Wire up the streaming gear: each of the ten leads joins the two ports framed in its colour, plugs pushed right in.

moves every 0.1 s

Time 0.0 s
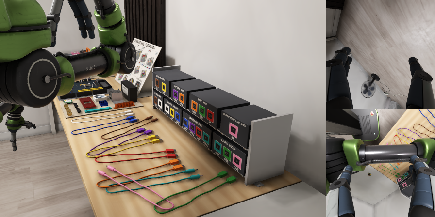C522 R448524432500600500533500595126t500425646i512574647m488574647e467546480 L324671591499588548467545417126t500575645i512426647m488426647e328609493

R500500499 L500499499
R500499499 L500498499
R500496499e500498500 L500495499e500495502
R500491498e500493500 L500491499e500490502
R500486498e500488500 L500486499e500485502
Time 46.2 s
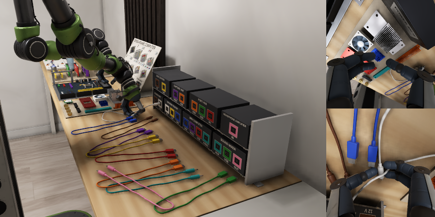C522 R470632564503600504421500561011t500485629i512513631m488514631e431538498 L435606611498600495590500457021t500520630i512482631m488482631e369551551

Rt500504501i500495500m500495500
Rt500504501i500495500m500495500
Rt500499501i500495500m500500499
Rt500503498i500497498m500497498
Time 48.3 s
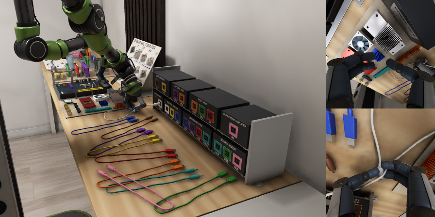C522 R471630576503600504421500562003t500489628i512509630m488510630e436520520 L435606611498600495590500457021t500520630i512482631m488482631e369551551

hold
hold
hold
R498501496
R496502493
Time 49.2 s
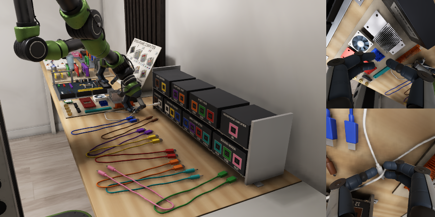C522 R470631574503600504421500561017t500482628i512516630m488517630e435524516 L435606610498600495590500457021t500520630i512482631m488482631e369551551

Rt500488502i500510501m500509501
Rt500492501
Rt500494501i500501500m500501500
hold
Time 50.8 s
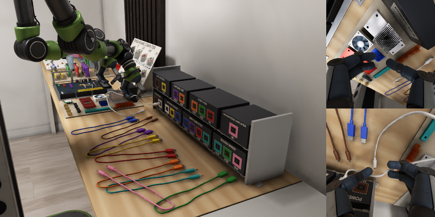C522 R470613574503600504421500561031t500474630i512522631m488522631e431535502 L435606611498600495590500457021t500520630i512482631m488482631e369551551

hold
hold
hold
hold
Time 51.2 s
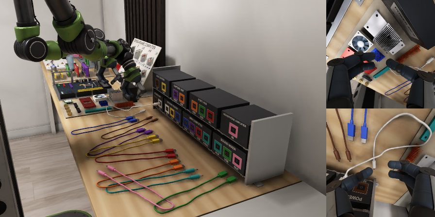C522 R470613574503600504421500562030t500475630i512523631m488523630e431535502 L435606611498600495590500457021t500520630i512482631m488482631e369551551

R504495495t500502500i500498500m500498500
R509492488500501500500t500502499i500499500m500499500
R519491478500503500500t500506497i500496498m500496498
R526493469500505499500t500502500i500499500m500499500
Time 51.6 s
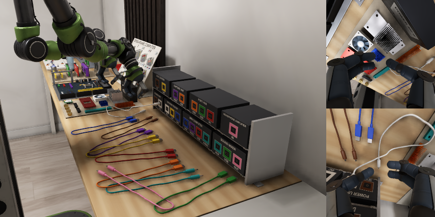C522 R474611570503600504422500563024t500479628i512520630m488521630e432537499 L435606611498600495590500457021t500520630i512482631m488482631e369551551

R530495465500506499500t500505498i500496499m500496499
R529496465500505499500t500501501i500499501m500498501
R524497471500504500500t500503499i500497499m500498500
R518498478t500498502i500500501m500501501
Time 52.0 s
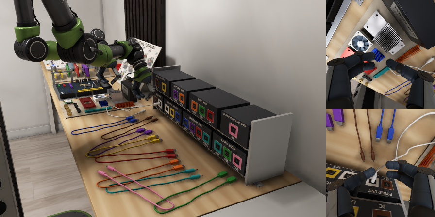C522 R484610559503600504426500567020t500482628i512518630m488519630e434541491 L435606610498600495590500457021t500520630i512482631m488482631e369551551

R511499486t500499501m500500501
R505499493500501499500
hold
hold
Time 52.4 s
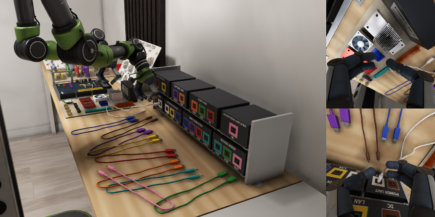C522 R486610557504600504427500568021t500480629i512519631m488519631e434542489 L435606611498600495590500457021t500520630i512482631m488482631e369551551

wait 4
R499500499
hold
hold
R499499499
hold
hold
B500504500
B500515500
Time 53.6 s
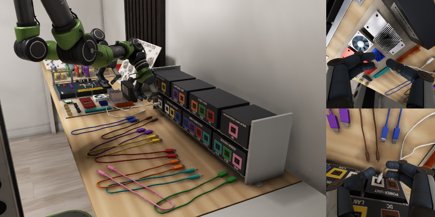C522 R486610557504600504427500568021t500480629i512519631m488519631e434542490 L435606611498600495590500457021t500520630i512482631m488482631e369551552

B500530500
R498500503500500500500 B499540500
B499541500
B500533501
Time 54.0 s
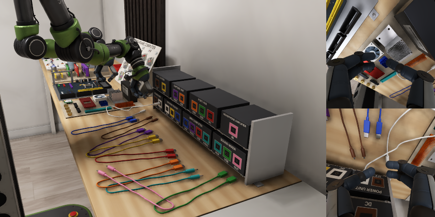C522 R479610571504600504427500568021t500480629i512519631m488519631e427542503 L428606624498600495590500457021t500520630i512482631m488482631e362551565

B500517500
R503499493
hold
hold
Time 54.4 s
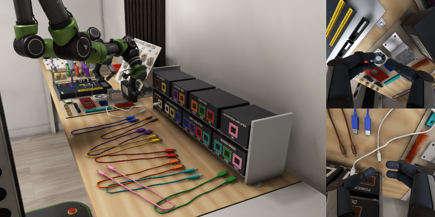C522 R477610575504600504427500568021t500480629i512519631m488519631e425542506 L426606629498600495590500457021t500520630i512482631m488482631e360551568

hold
hold
hold
hold
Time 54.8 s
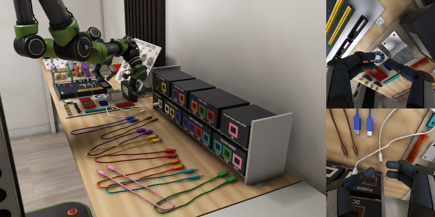C522 R477610575504600504427500568021t500480629i512519631m488519631e426542507 L427606628498600495590500457021t500520630i512482631m488482631e361551568

hold
hold
hold
hold
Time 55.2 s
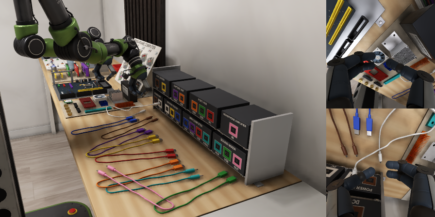C522 R477610574504600504427500568021t500480629i512519631m488519631e426542507 L427606628498600495590500457021t500520630i512482631m488482631e360551569

hold
hold
hold
hold
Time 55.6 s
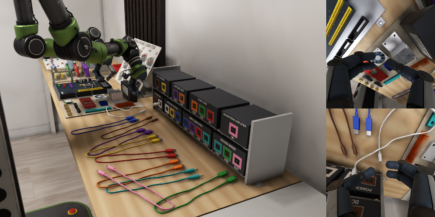C522 R477610575504600504427500568021t500480629i512519631m488519631e426542507 L427606628498600495590500457021t500520630i512482631m488482631e361551569

hold
hold
R501503499t500505501i500495500m500495500
R503508499500501500500
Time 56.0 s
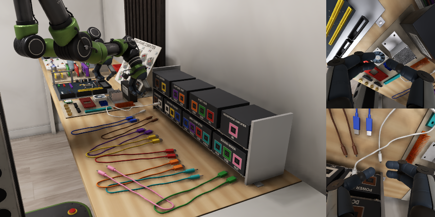C522 R477610574504600504427500568020t500481629i512518631m488518631e426542507 L427606628498600495590500457021t500520630i512482631m488482631e361551569

R504515499t500505500i500495500m500494500
R503521499500502500500t500506500i500495500m500494500
R501525499t500506500i500495500m500494500
R500527499t500505500i500495500m500494500
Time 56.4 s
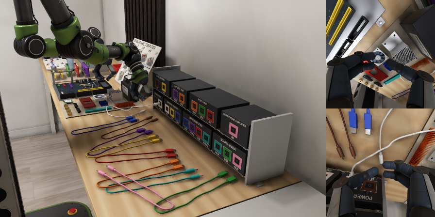C522 R479617575504600504428500570006t500488630i512512631m488511631e427540509 L427606628498600495590500457021t500520630i512482631m488482631e361551569

R499525499t500506500i500494500m500494500
R499522499i500494500m500495500
R499518499t500502499i500498499m500498499
R499514499t500503498i500498498m500498498
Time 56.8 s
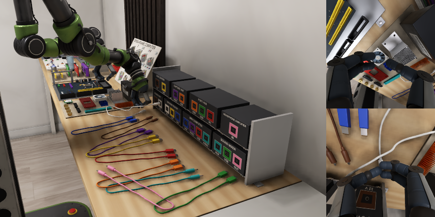C522 R478625575504600503428500570000t500494630i512506631m488505631e429539512 L427606628498600495590500457021t500520630i512482631m488482631e361551569

R500508499t500498499i500502499m500502499
Rt500492500i500508500m500509500
Rt500487501i500512501m500513501
Rt500488501i500511501
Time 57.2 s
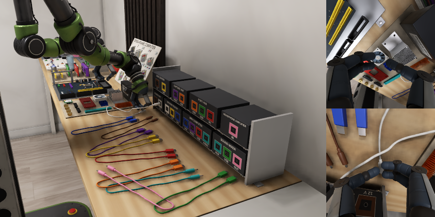C522 R478627575504600504428500570007t500487629i512512630m488512630e429538513 L427606628498600495590500457021t500520630i512482631m488482631e361551569

Rt500490500m500507500
Rt500493500
hold
R500500499
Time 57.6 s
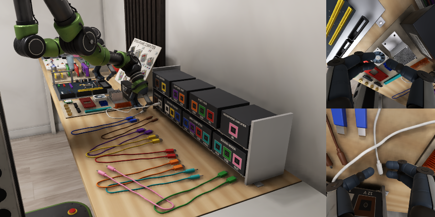C522 R478628575504600504428500570023t500479629i512518631m488518630e429538513 L427606628498600495590500457021t500520630i512482631m488482631e361551569

R500503498t500499500
R500507498
R500510498t500501500
R500511499
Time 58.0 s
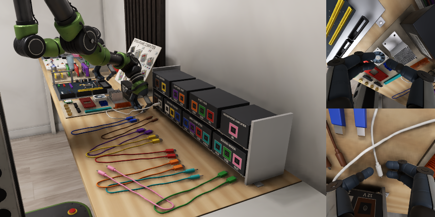C522 R479629575504600503428501570024t500477630i512519631m488519630e430537514 L427606628498600495590500457021t500520630i512482631m488482631e361551569

R499510499
R499509498t500503499
hold
Rt500503500
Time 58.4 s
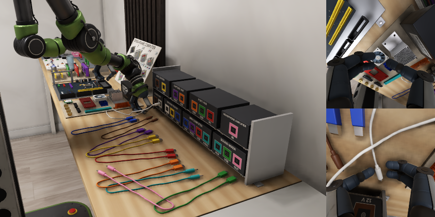C522 R479632575504600503428501570022t500479629i512519630m488519630e430536516 L427606628498600495590500457021t500520630i512482631m488482631e361551569

Rt500503499i500497499m500497499
Rt500507496i500493497m500494497
Rt500510494i500490496m500491496
R499501499t500507497i500494498m500494498
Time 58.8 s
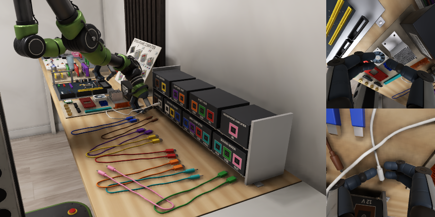C522 R479632575504600503428500570010t500486625i512513628m488514628e431536516 L427606628498600495590500457021t500520630i512482631m488482631e361551569

Rt500494504i500506503m500505502
Rt500494505i500503503m500503503
R499500499t500500502i500499501m500499501
Rt500507497i500493498m500493497
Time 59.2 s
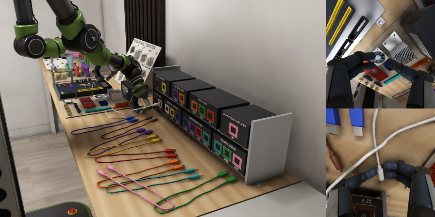C522 R479632575504600504428500570013t500485627i512513629m488515630e430536516 L427606628498600495590500457021t500520630i512482631m488482631e361551569

Rt500509495i500492497m500491496
Rt500508496
Rt500507497i500494498m500493498
hold
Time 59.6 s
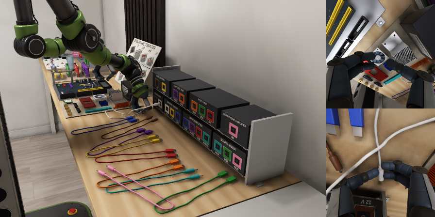C522 R478632575504600504428500570005t500489625i512510628m488511629e431536516 L427606628498600495590500457021t500520630i512482631m488482631e361551569

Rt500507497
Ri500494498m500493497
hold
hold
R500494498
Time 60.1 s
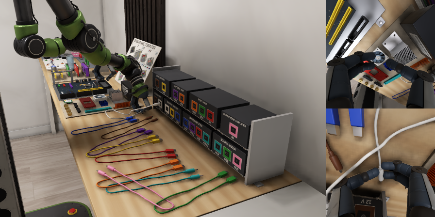C522 R478632575504600504428500570004t500489626i512509629m488511629e430536516 L427606628498600495590500457021t500520630i512482631m488482631e361551569

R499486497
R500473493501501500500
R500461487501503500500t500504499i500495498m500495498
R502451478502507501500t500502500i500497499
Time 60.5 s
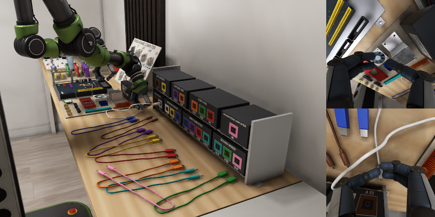C522 R479625573503600504429499570000t500493624i512506627m488508628e428540510 L427606628498600495590500457021t500520630i512482631m488482631e361551569

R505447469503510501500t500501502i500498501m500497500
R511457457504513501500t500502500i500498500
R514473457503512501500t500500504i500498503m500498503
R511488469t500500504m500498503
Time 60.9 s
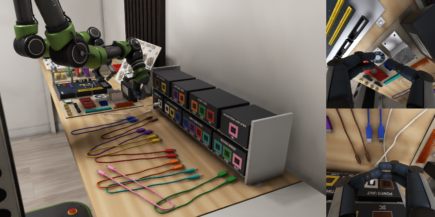C522 R482610561503600508439496579000t500494626i512504629m488505629e425546497 L426606628498600495590500457021t500520630i512482631m488482631e361551569

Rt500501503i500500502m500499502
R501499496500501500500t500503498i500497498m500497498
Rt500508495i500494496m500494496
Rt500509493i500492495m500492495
